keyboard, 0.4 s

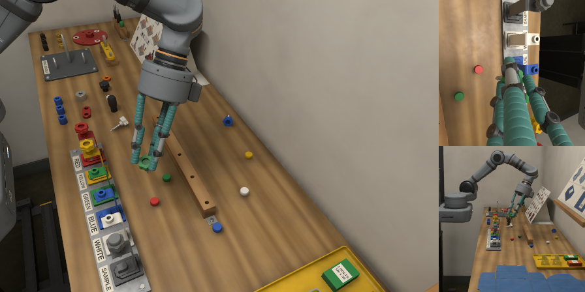R -133 492 473, -25 86 -44, -23 -49 -84, 31. Base. Camera 672, 3 69 73, 100 -4 0

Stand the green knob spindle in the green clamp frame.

> a93 r13 w24 k14 e3 l1 x31
